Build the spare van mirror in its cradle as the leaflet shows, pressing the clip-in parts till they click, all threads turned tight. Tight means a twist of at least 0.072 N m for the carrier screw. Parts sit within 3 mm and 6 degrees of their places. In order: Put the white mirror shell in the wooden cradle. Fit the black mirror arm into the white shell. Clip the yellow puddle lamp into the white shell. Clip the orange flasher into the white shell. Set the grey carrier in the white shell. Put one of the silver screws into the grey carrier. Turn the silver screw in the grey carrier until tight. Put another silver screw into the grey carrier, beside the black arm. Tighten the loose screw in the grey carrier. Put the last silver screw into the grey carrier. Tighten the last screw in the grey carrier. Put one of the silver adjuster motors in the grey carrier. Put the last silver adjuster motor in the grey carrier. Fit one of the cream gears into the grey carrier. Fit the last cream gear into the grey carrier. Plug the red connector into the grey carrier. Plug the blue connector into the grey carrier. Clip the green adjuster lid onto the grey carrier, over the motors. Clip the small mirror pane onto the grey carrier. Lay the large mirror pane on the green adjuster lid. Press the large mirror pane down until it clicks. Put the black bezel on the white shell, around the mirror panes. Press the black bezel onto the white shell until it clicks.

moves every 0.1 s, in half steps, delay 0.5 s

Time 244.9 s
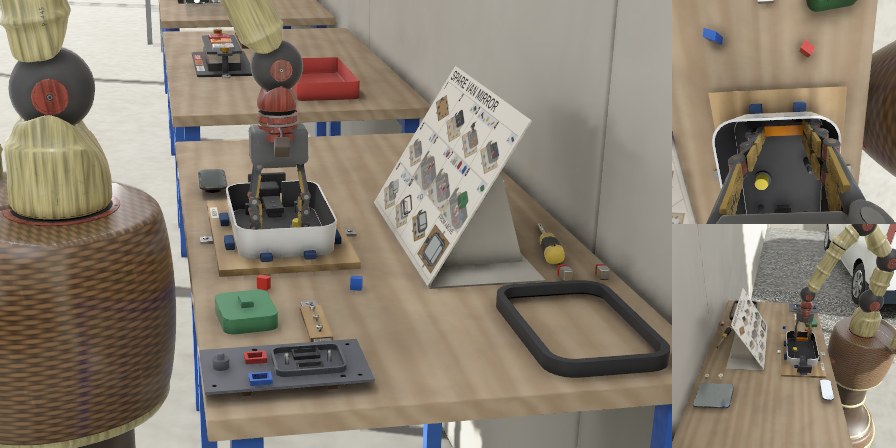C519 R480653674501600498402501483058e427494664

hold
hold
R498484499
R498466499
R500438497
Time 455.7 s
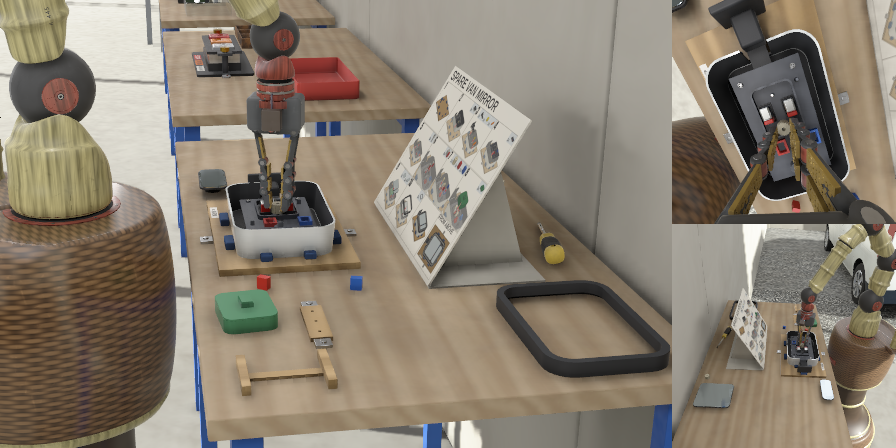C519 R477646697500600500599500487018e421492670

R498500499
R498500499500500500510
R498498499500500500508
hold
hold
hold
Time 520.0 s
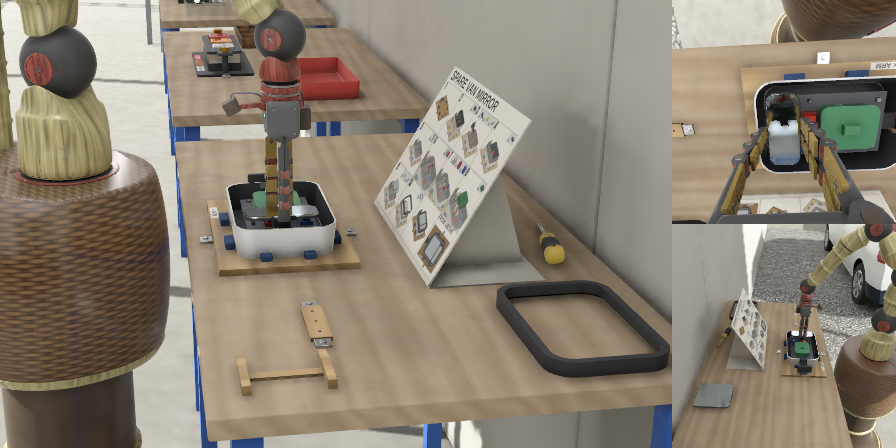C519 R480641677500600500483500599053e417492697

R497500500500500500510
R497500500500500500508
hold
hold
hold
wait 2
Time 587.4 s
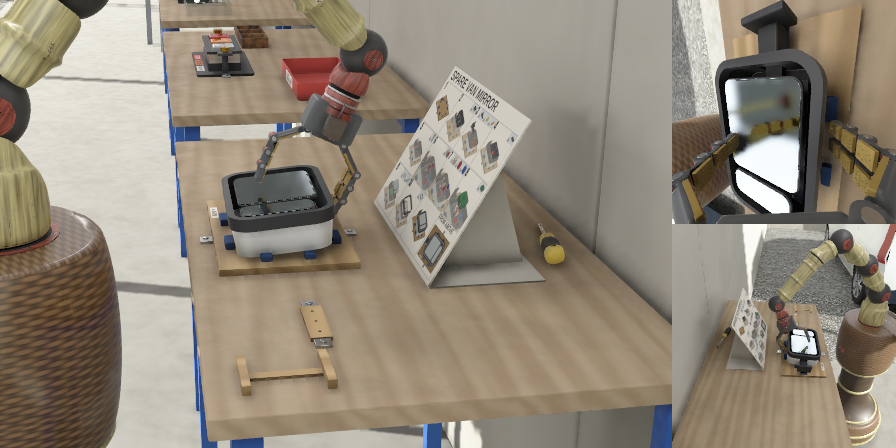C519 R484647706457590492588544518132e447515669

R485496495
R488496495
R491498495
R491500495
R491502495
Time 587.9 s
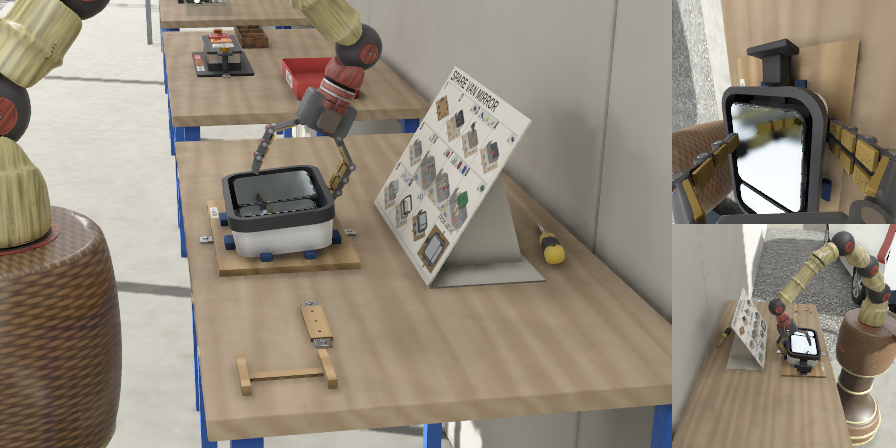C519 R481646714457590491588544518132e445516673

R493504496
R498506496
R503506497
R507504498
R511500499
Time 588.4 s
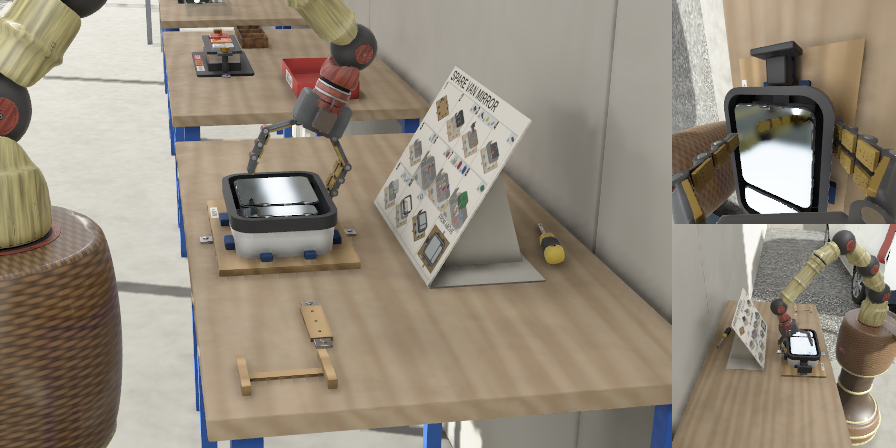C519 R480646714458590492588543518132e444514672

R511498499
R508496499
R504496498
hold
hold
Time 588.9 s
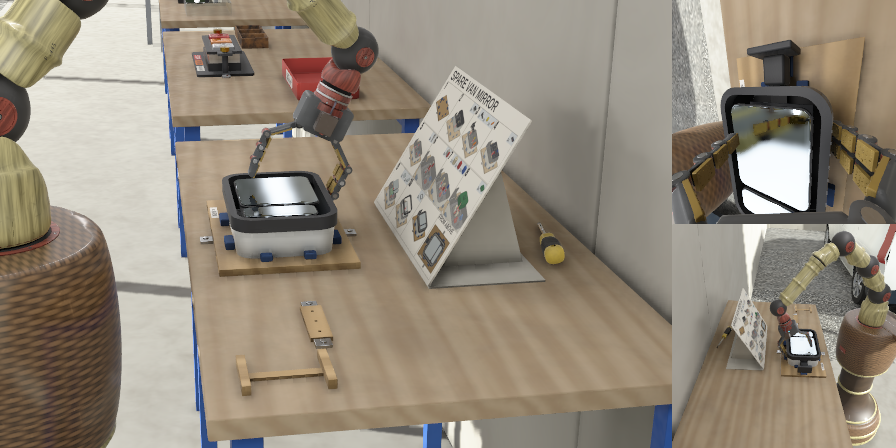C519 R482648714457590492588544518131e446517673

hold
R504486498500502500500
R510474498500502497500
R516456490500504494500
R517444480501504490500
R513436464503504484500
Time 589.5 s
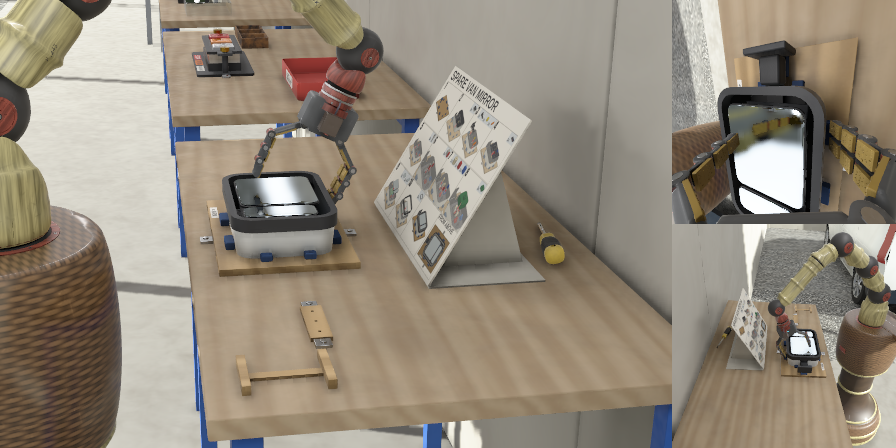C519 R483648714457590492588544518132e447517673

R504440446503502479500
R493460428500504479500
R484480420496504480500
R482496416494506482500
R481500421493506484500
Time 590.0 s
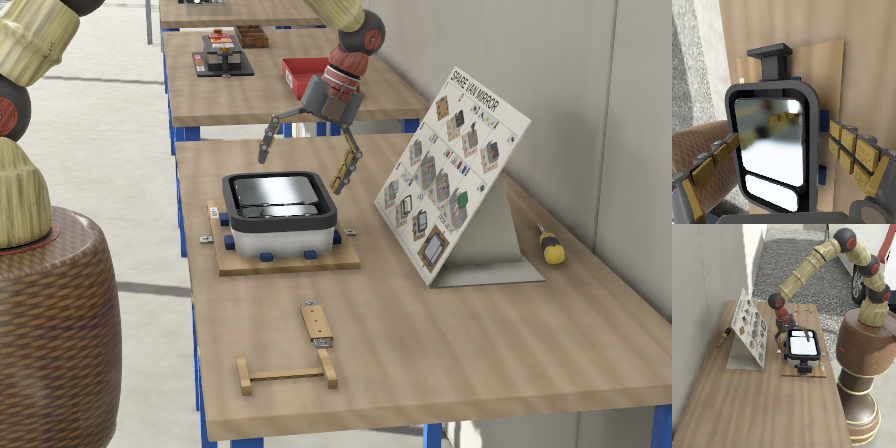C519 R486638711463593494591538516132e442510668

R483500430493506486500
R484500444494504489500
R491500461497502492500
R494504474
R496504486498500499500
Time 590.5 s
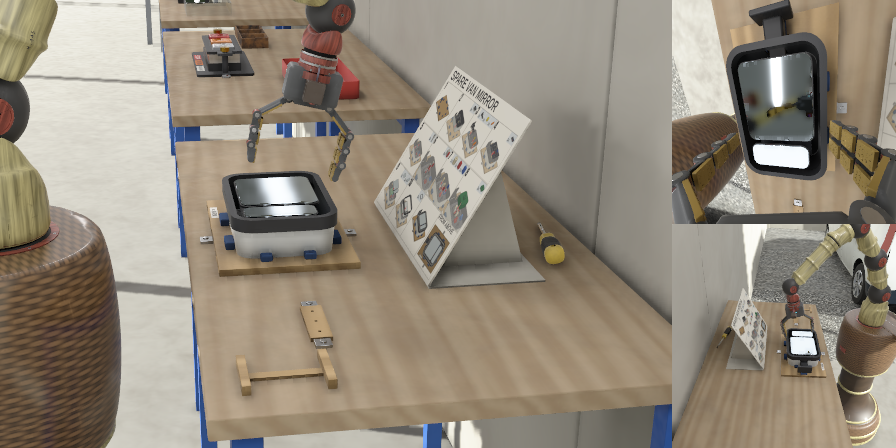C519 R483633692479598493597522511132e429496656

R497506492
R498502496498500499500
hold
hold
hold
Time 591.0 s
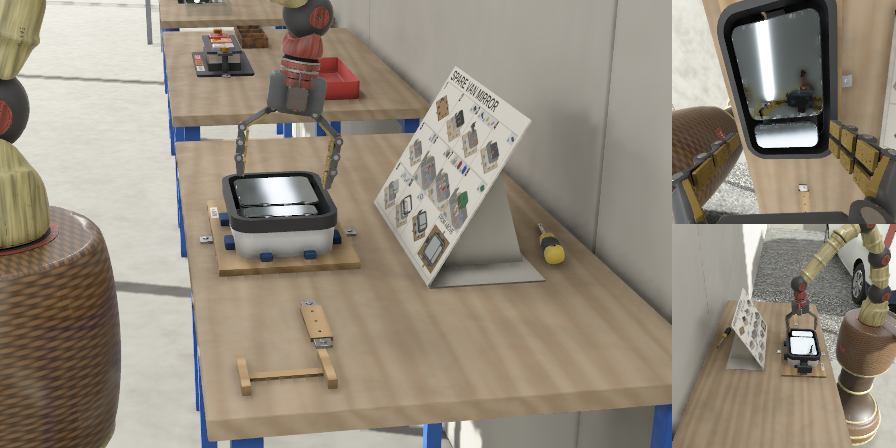C519 R481634683485598491598516508132e425493652

hold
hold
hold
hold
hold
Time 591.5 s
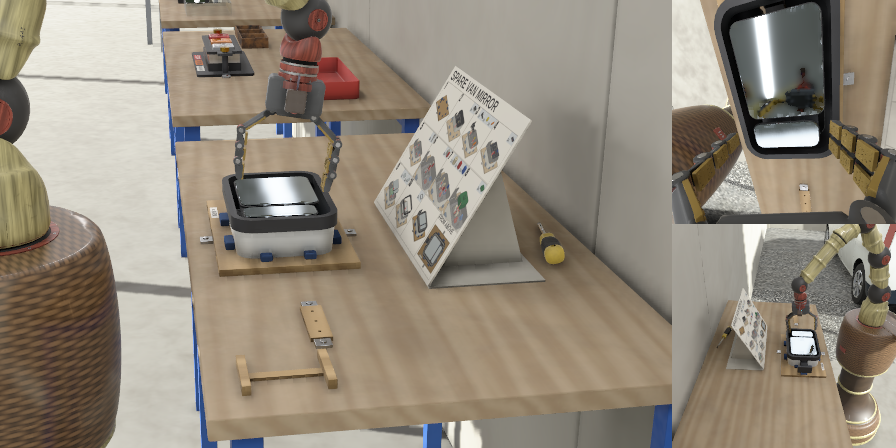C519 R481635683485598490598515508132e425493652

R497508497
R495518496
R494530495
R494532495
R494532495
R497530495
R497524495
R497518495
R497510497
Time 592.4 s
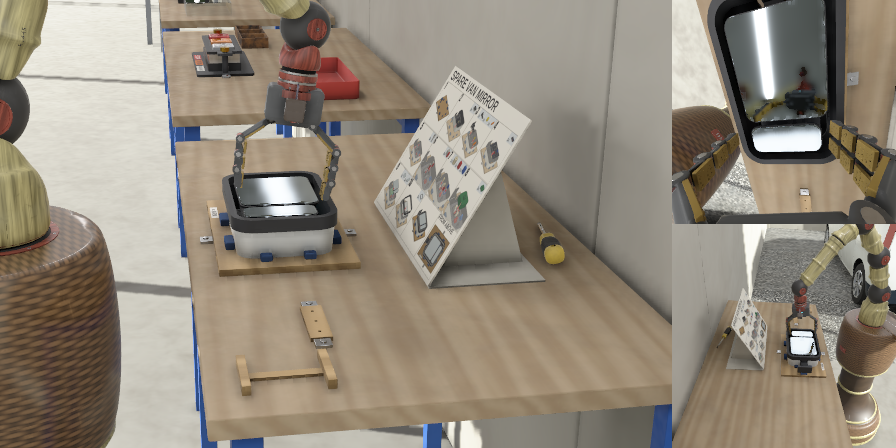C519 R480640682485598490598516508132e428495653

R497506497
R500502497
hold
R500500497
hold
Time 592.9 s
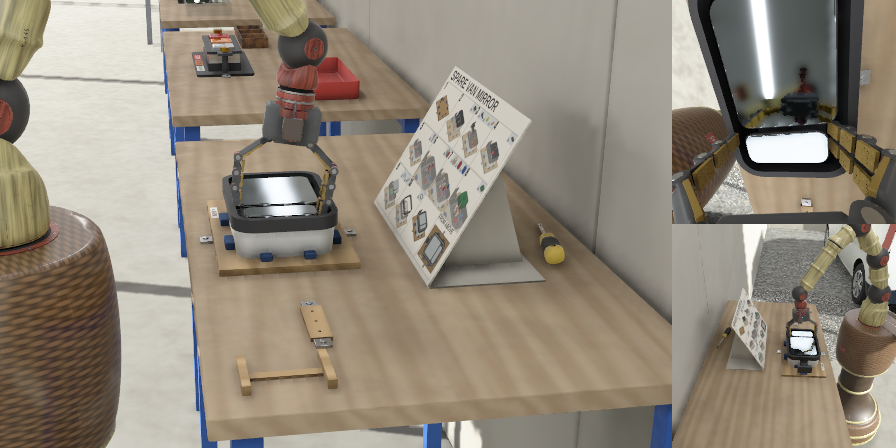C519 R479647682486598490598515508131e431498655

hold
R500504497
R497510497
R497518497
R498522496
R500522497
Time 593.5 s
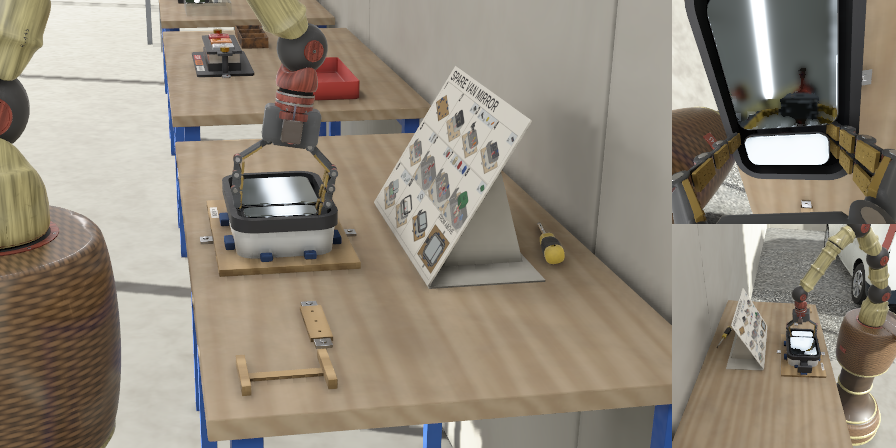C519 R479647682486598490599515508131e431498655

R501526496
R500526497
R500522497
R501512498
R501500498
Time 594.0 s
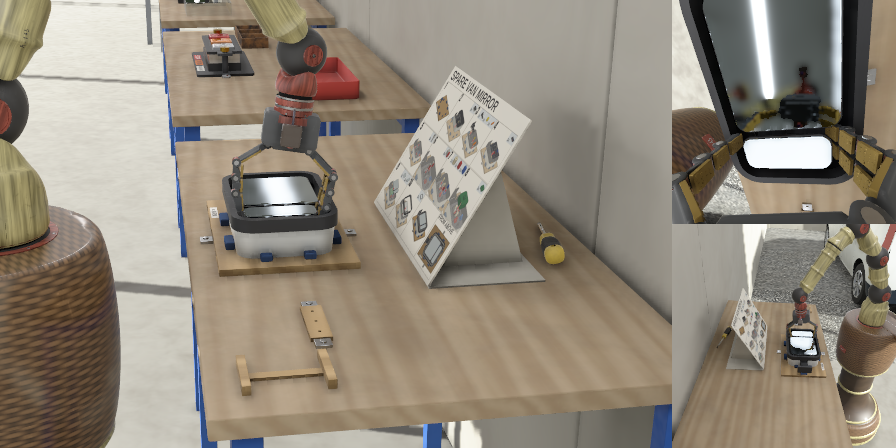C519 R479649682485598490598515508132e433499656

R503488500
R500480497
R500482497
hold
R500490497
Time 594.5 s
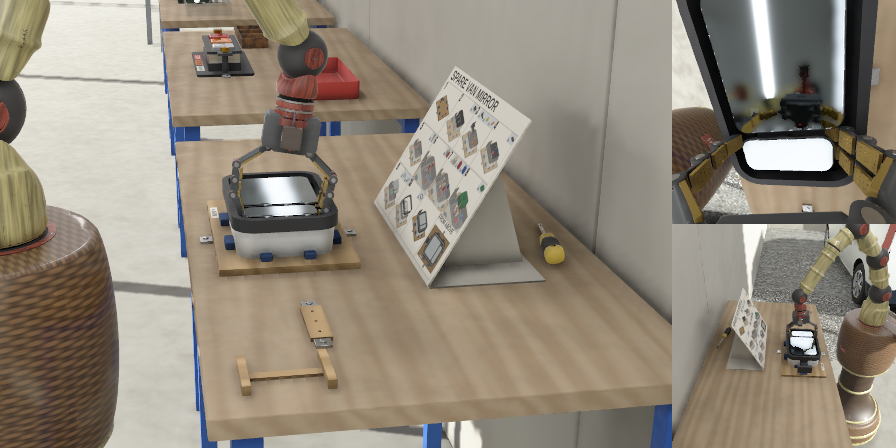C519 R479650682485598489598516508132e433500656

hold
hold
hold
R501494498501502498490
R501494498501502498490
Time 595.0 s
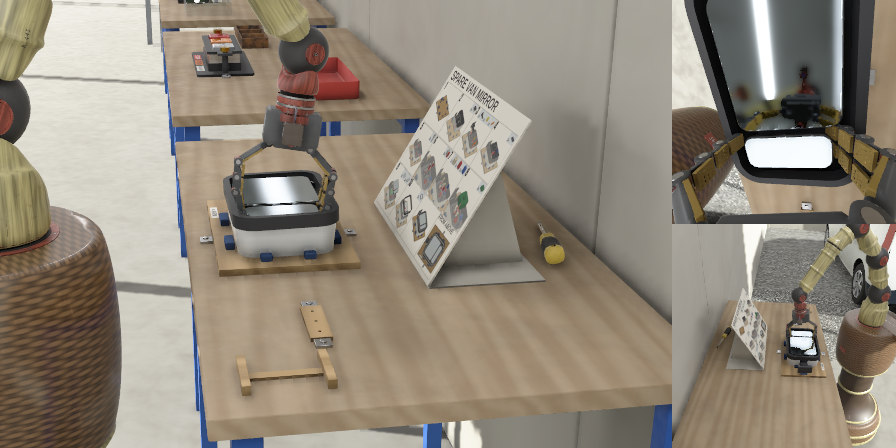C519 R479648682485598490598516508129e431498655

R504496498500500500490
R504496498498500499500
R501496498
hold
hold
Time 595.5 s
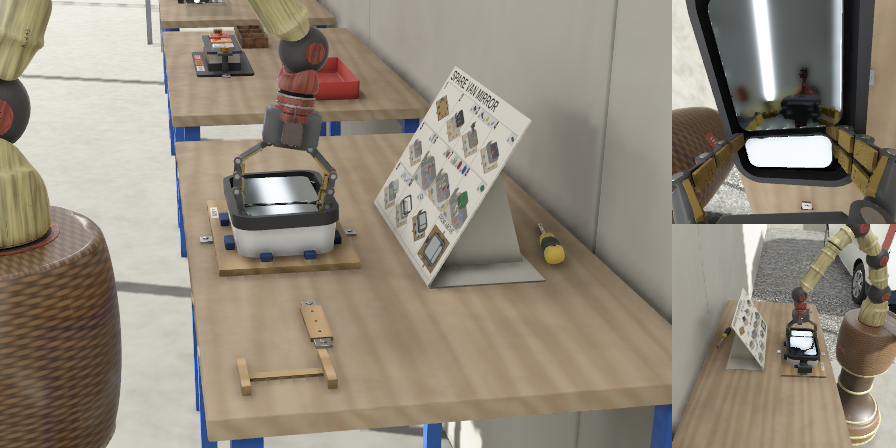C519 R479648682484598490598516508129e431498655

hold
hold
R495500496501498498500
R495498496500498500500
R495498496500498500500
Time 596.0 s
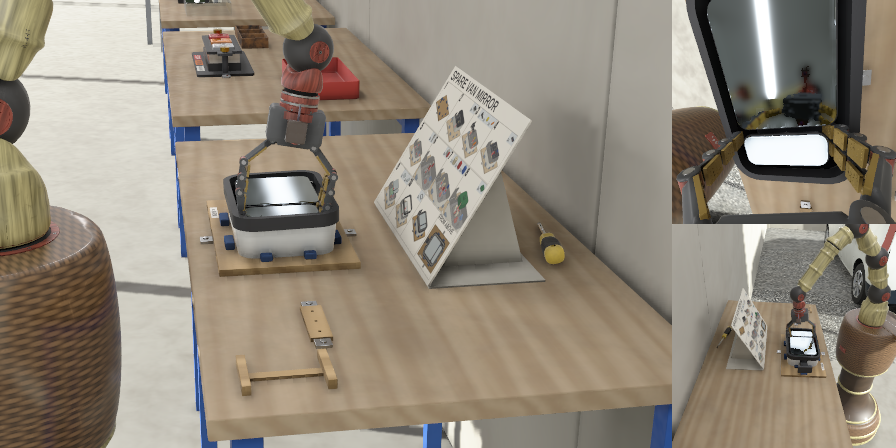C519 R480647682483598490598518508121e432499655

R495496496500496503500
hold
R498496496500498503500
R498496496500498503503
hold
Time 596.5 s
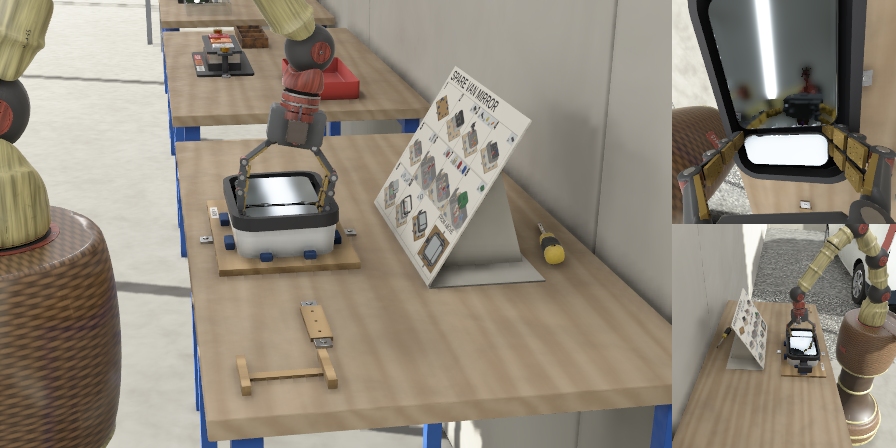C519 R480647682483598490598518509121e432499655

hold
hold
hold
hold
hold
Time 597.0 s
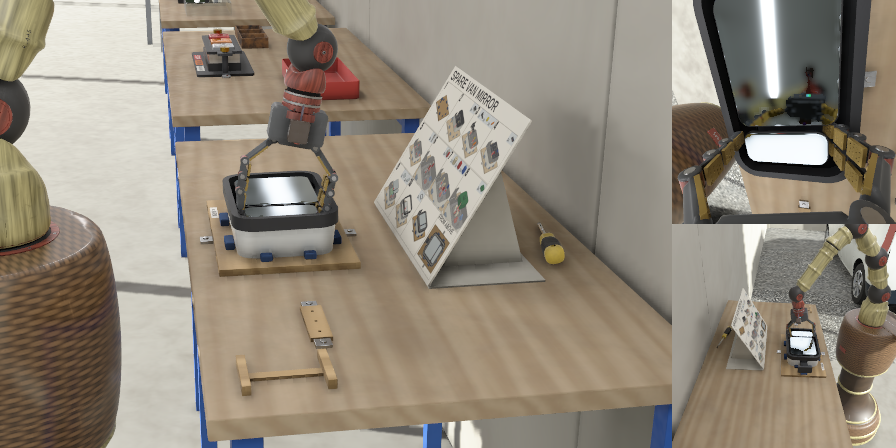C519 R480647681480597489597521512122e433499655

R500494497498498499500
R500494494496494499500
R501494493496492499500
R501494493496492499500
R499494492494492498500
R499494492494492498500
R501494493493492496500
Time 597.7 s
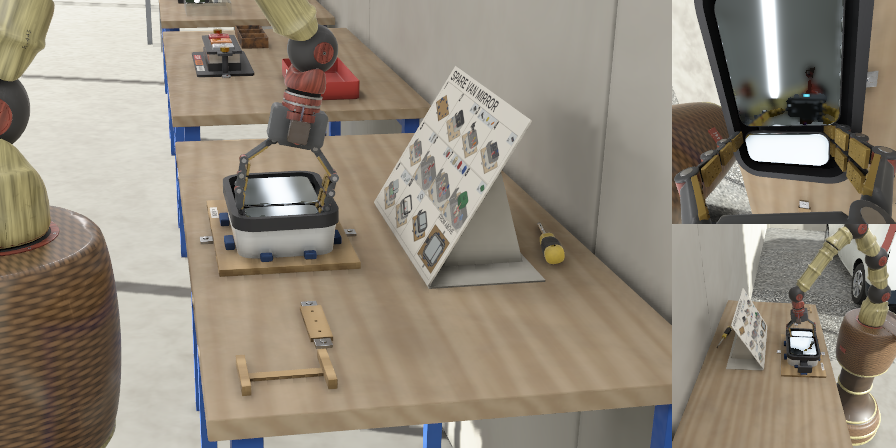C519 R480647681480597488597521512123e433499656

R501494496493494496500
R501494496493494496500
R501494496493494496500
R502494494493492496500
R502494494494492495500
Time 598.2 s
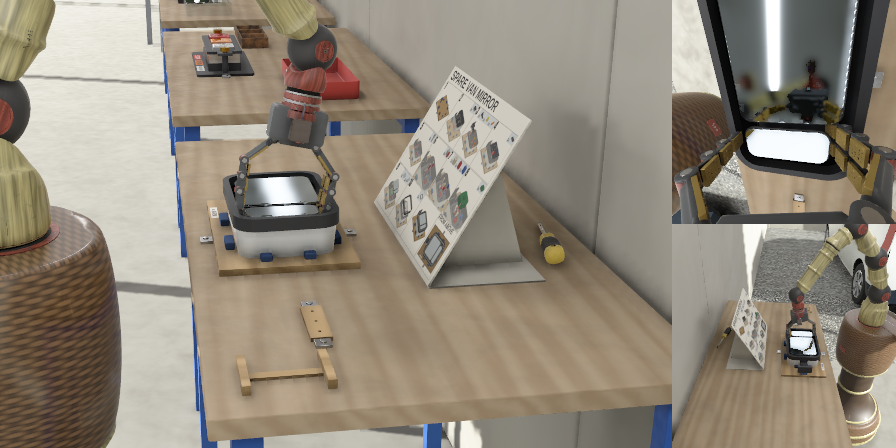C519 R480646680481597483596522518124e433500657

R501494496494494495500
R501494496493494496500
R502494494493492496500
R502492494494492495500
R503492497492494493500
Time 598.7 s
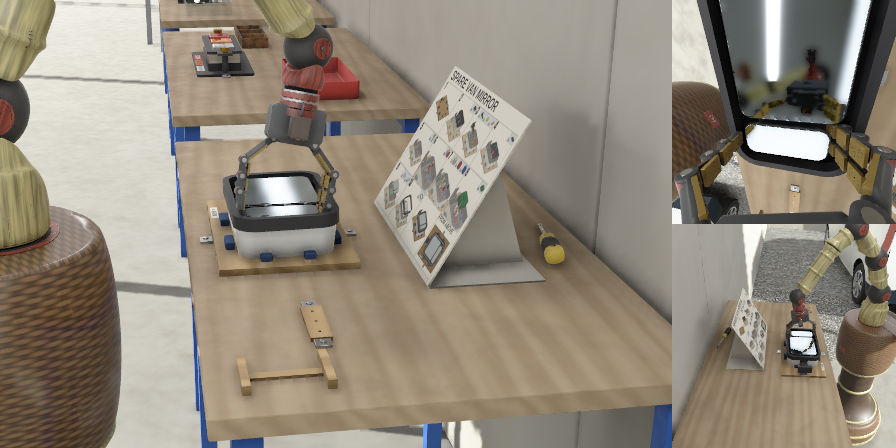C519 R480646679484596475595521522123e432500659

R503492497492494493500
R503492497494492492500
R504492495494492492500
R504492495494492492500
R500496494492494493500
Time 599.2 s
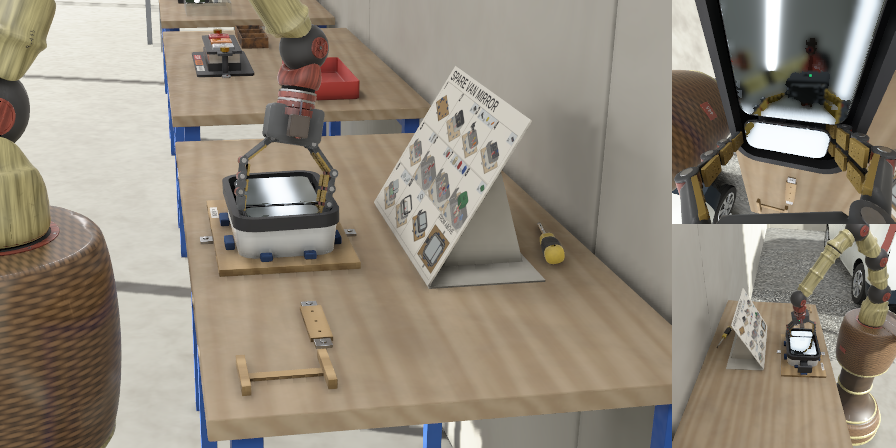C519 R480646678487594469595521524123e432501661

R500498494494496495500
R498498496495496496500
hold
hold
hold
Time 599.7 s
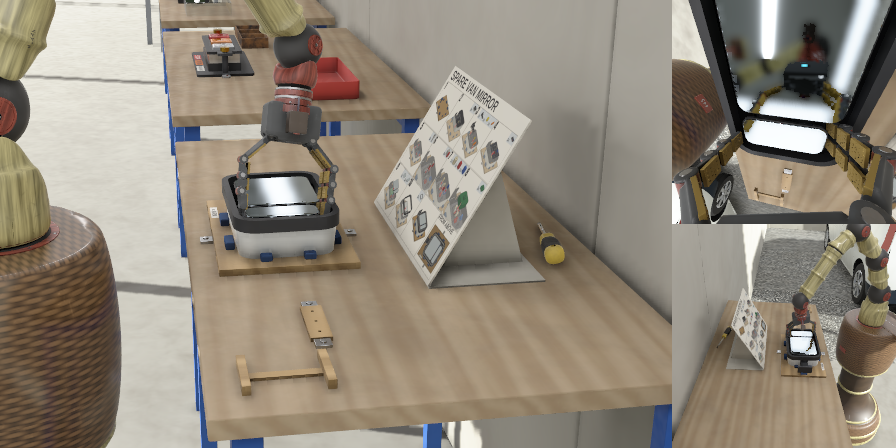C519 R481645677493592462594518528124e430501663

R500498497
hold
hold
hold
R500494497
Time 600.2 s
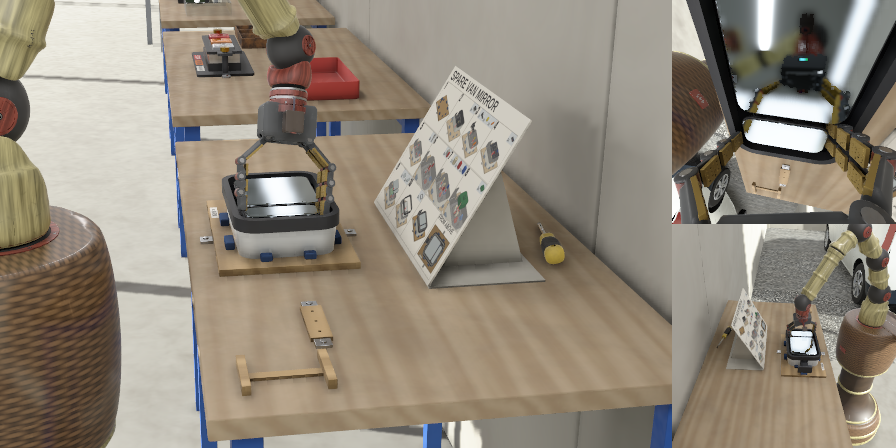C519 R481645677496591459594517529124e430501664

R501492498
R502490501
R503488503
R502486504
R500484503
hold
R500494497
hold
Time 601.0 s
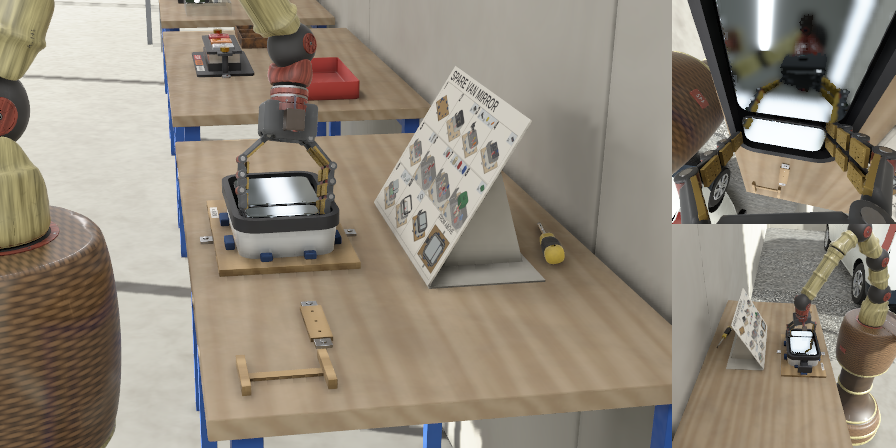C519 R482643678496591459594517529124e429501664

hold
hold
R500486503
R501476508
R504466514502498501500
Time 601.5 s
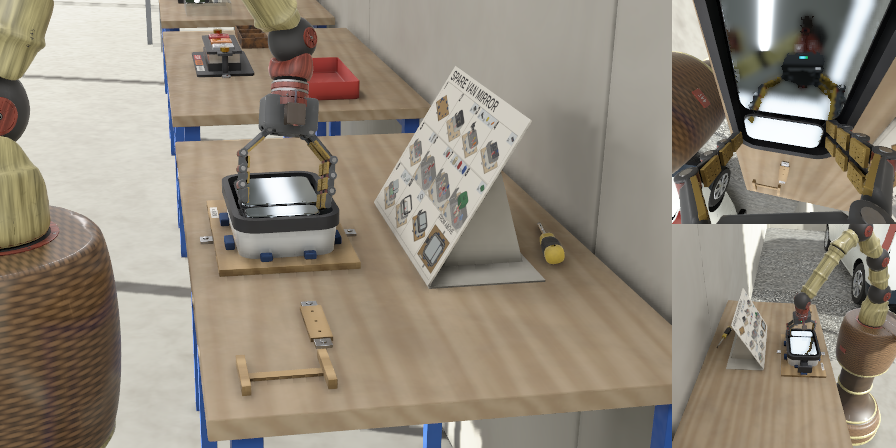C519 R482642678496591459594517529124e429500664

R505466512503494500508
R512476508508484499500
R514492502514472499500
R515504497518466500500
R517506499520464501500
R518506497521462503500
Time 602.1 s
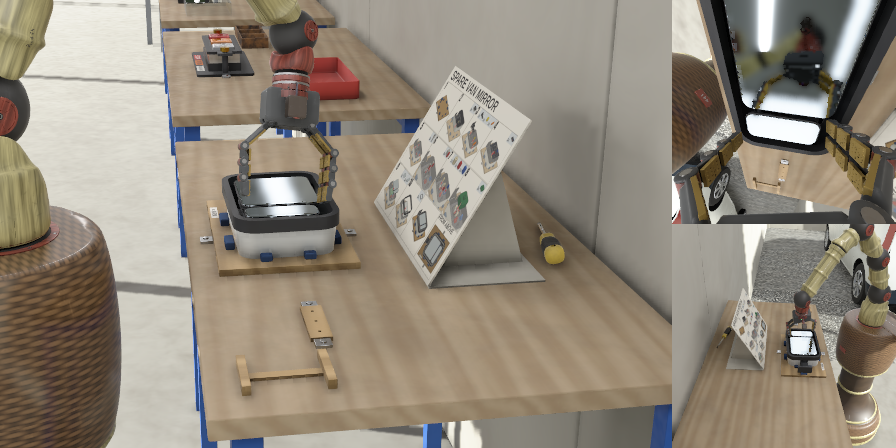C519 R482638681496591460594517530124e427498663

R518506497521462503500
R517506499520464504500
R517506499519466506500
R514504499516468506500
R513504498516470506500
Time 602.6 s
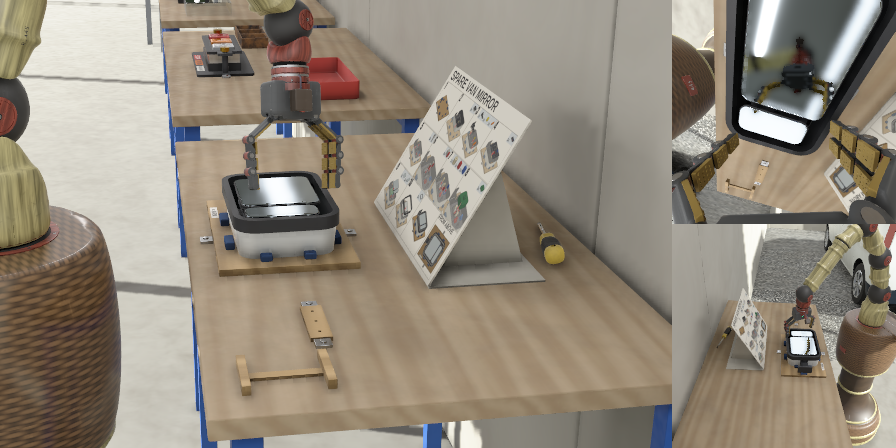C519 R486637682505596473582512555132e424495657

R510502498512478505500
R507500498510484503500
R504498498506490502500
R501498498503494503500
hold
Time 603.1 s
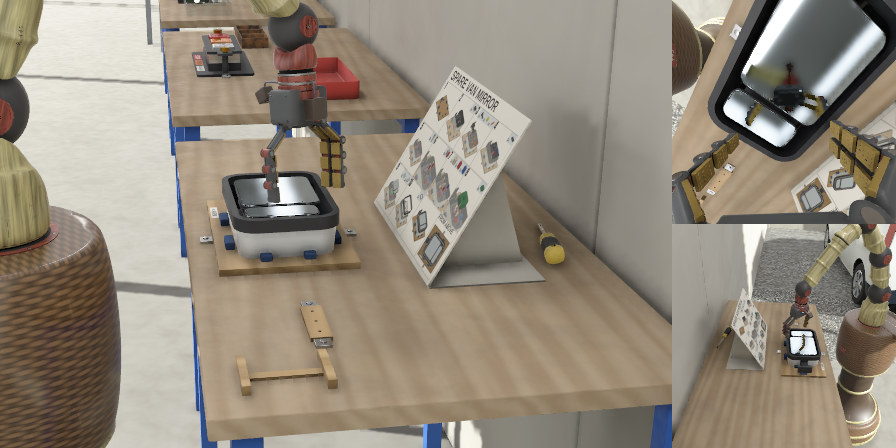C519 R491639682506599490561504579132e425494652

hold
hold
hold
hold
hold
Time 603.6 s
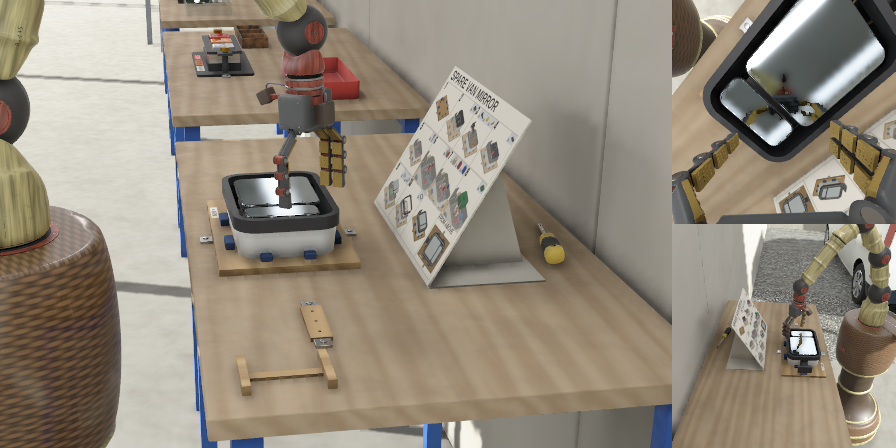C519 R492640682504600497551500586132e426494650

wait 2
R498504496
R498510496501500498500
R497514497
R498514499
R497510497
R500506497
hold
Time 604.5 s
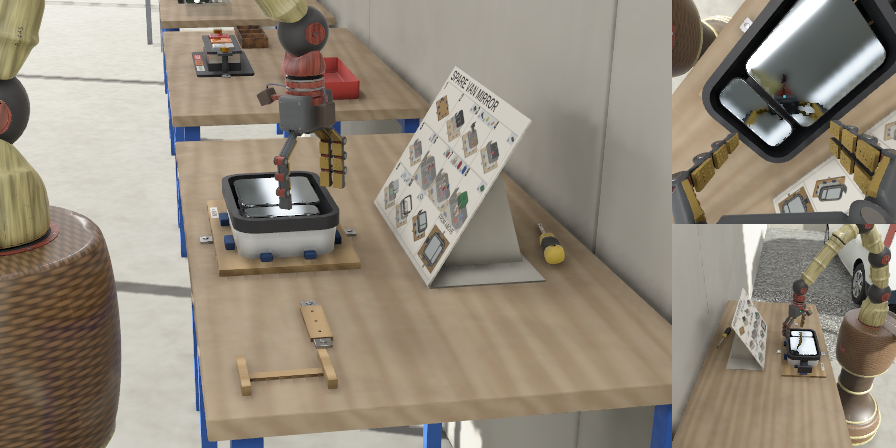C519 R492642682504600498551500586132e427494650

hold
R498500499
hold
hold
hold
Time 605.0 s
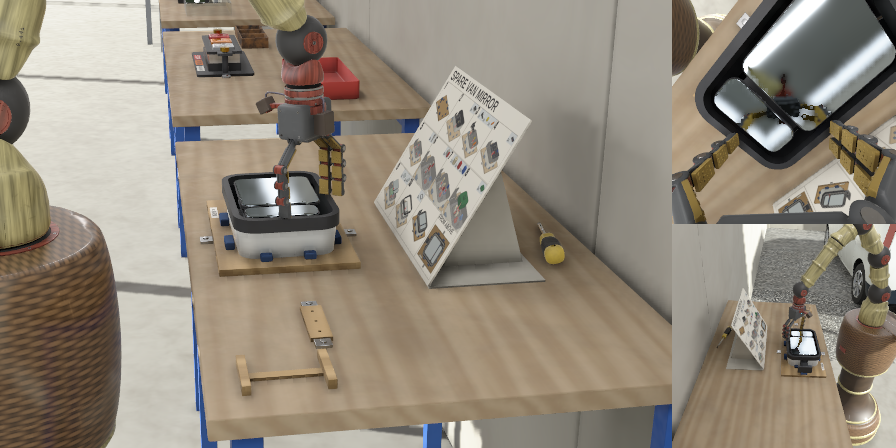C519 R492644682504600498551500586132e428495651

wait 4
R500506497
R500510497
R500516497
R500522497
R500528497
R500530497
R500532497
R500532497498498499500
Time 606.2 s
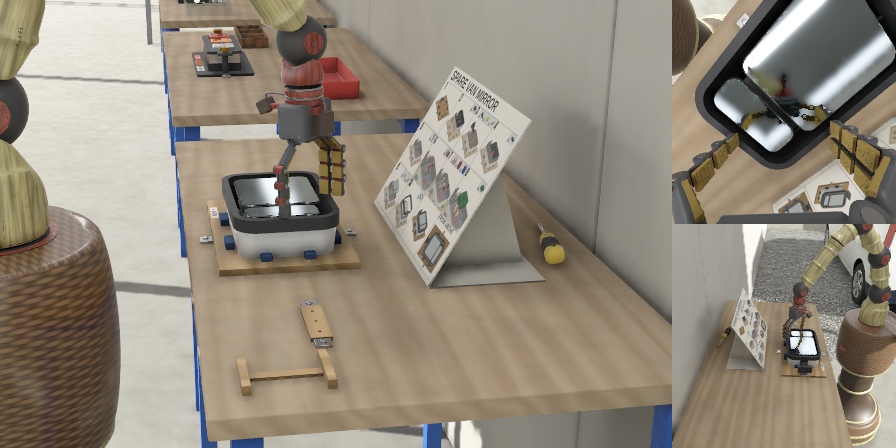C519 R492644682504600498551499586132e429496651

hold
hold
R500534497
R500538497
R500542497
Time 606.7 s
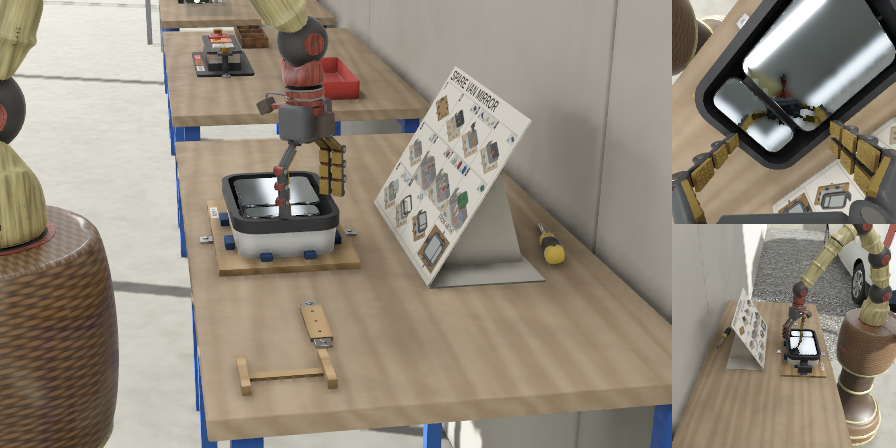C519 R492644682504600498551500586132e430496652

R500544497
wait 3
R500550497
R500556497
R504500501500500500500
R504502501
hold
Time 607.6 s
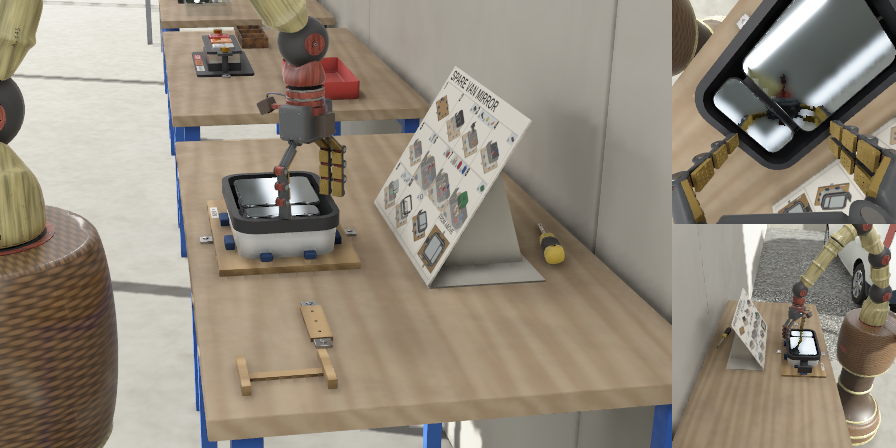C519 R492644682503600498551500586132e430497652

hold
hold
hold
hold
hold
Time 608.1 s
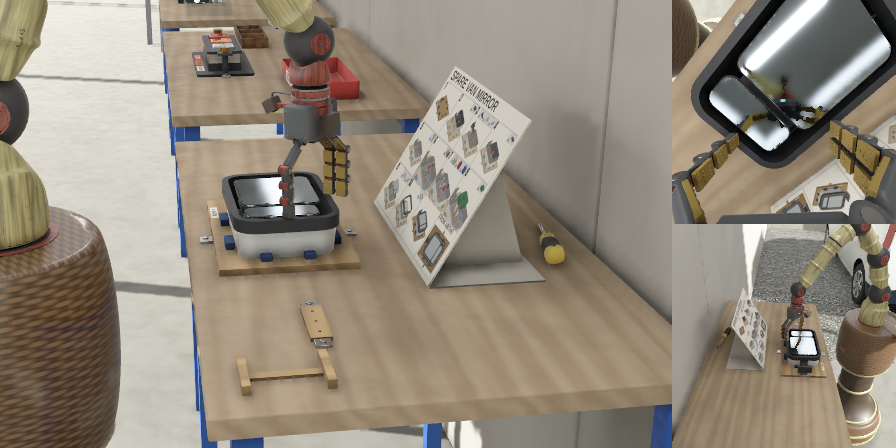C519 R494644683502600499551500586132e430496651

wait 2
R495500496
R493494496
R493486496
R494482495
R492480493498500499500
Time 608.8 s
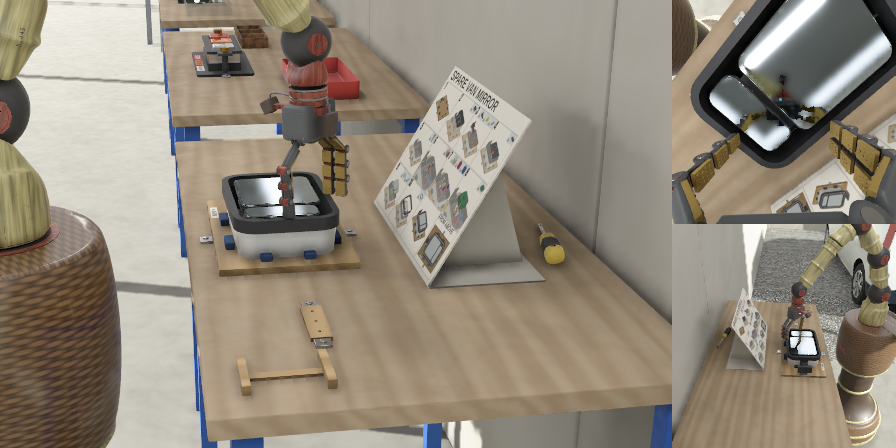C519 R493644682504600499551499586132e429496651

R492486493
R495490496498498499500
hold
R498496499
hold
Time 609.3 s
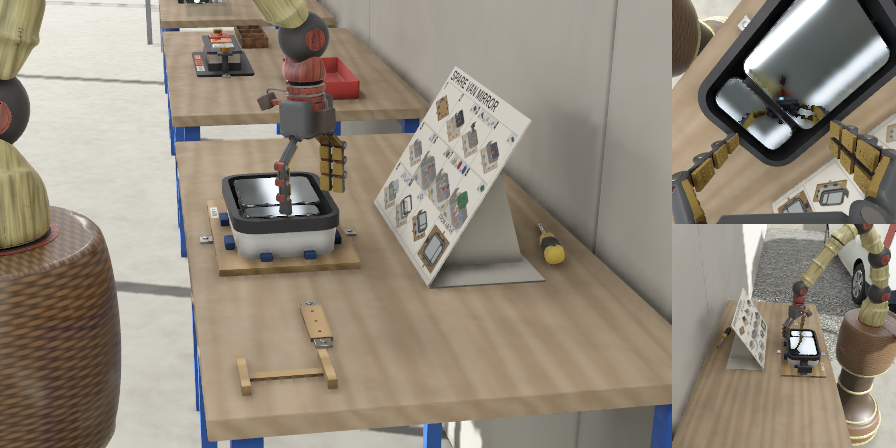C519 R492642682504600498551500586132e427494650

hold
hold
hold
hold
hold
hold
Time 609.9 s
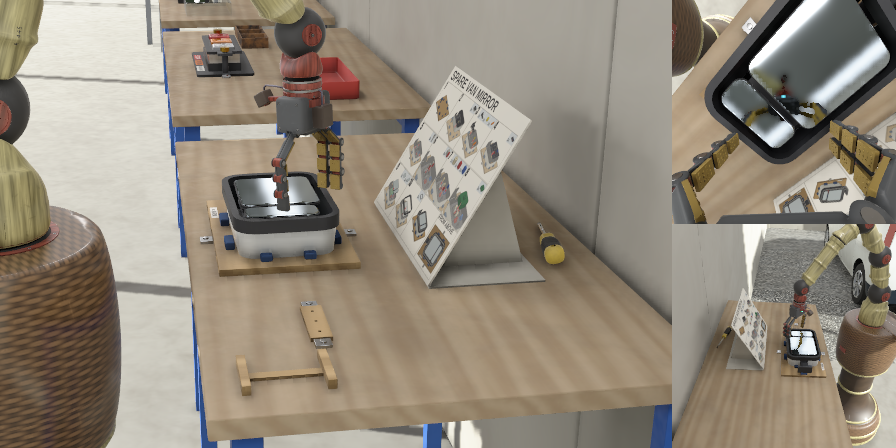C519 R491641682504600497551500586132e426494650

hold
R500484497
R497466497
R486440504500494500500
R468422510498484499500
R449418519498470499500
R430428527500460500500
R423436531500456500500
R424438530500456500500
R435446526499462502500
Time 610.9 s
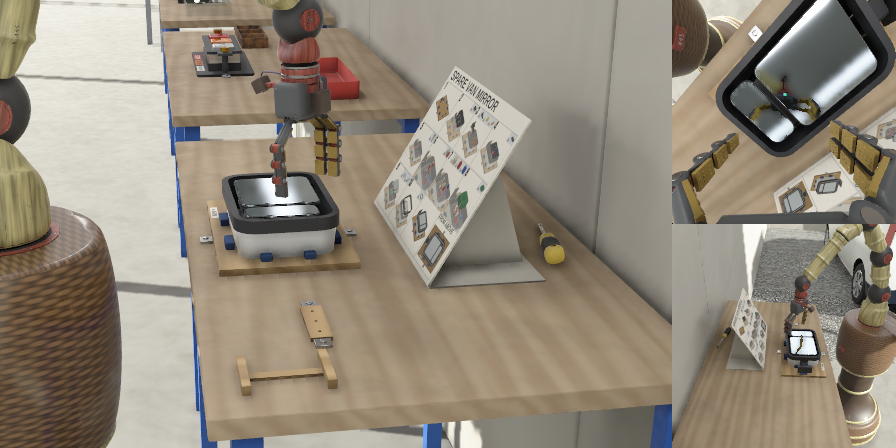C519 R489631683505600497546500589132e418489647

R449458519499470502500
R465472513500480503500
R476480506502486501500
R485486503502492501500
R490490502
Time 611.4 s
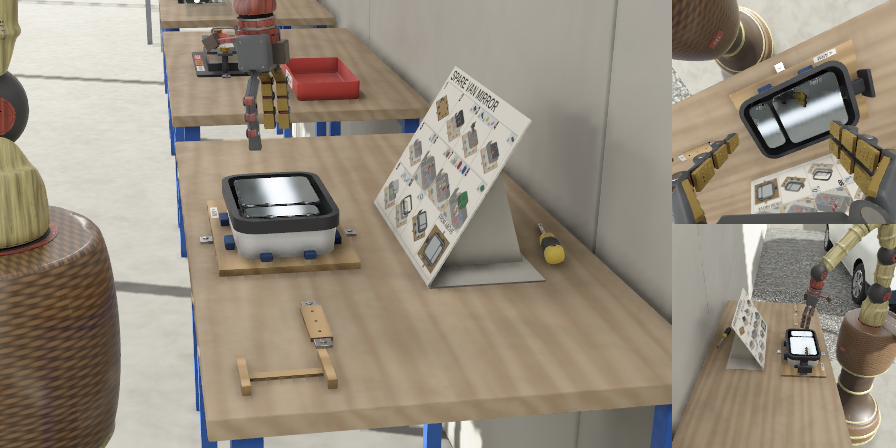C519 R471614690507600499512500599132e399482640

hold
hold
hold
R498496496500498500500
hold
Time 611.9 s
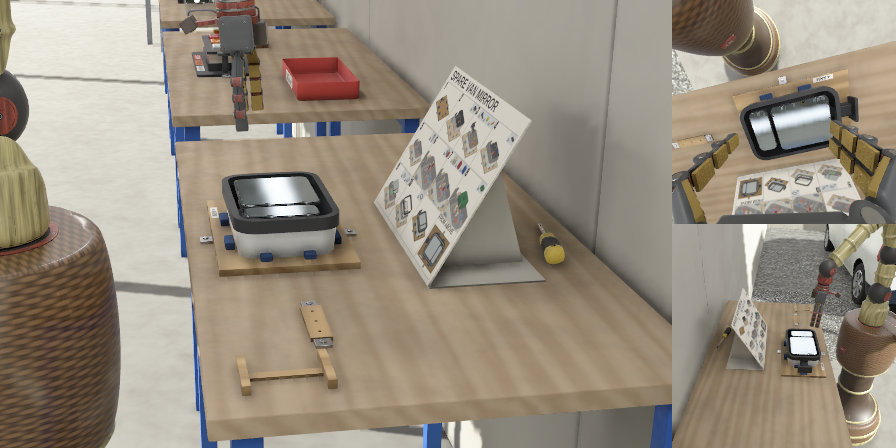C519 R465610693507600500500500600132e394480638

hold
hold
R500498497
hold
hold
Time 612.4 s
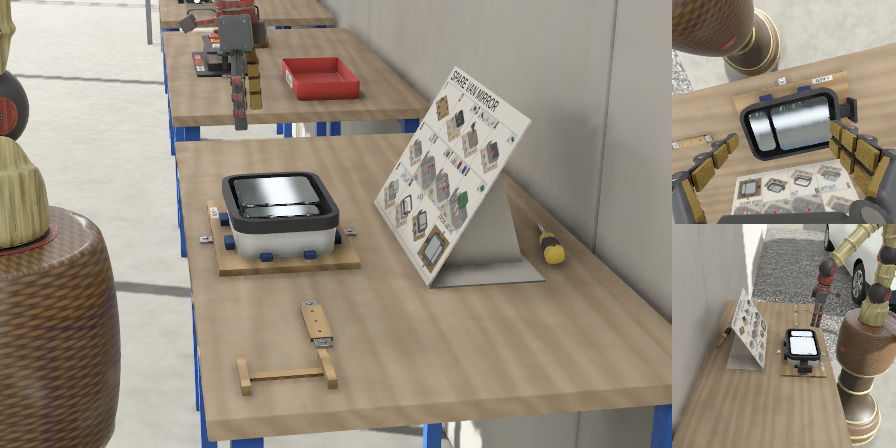C519 R465610693507600500500500600132e394480638

hold
hold
hold
hold
hold
